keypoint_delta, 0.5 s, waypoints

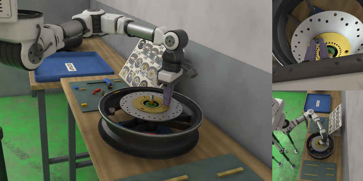R 146 400 846, 0 100 0, -51 0 -86, 11. Base. Camera 541, 3 40 92, 100 -8 0

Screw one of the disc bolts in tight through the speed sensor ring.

R502500501503500472493500526 B500500500
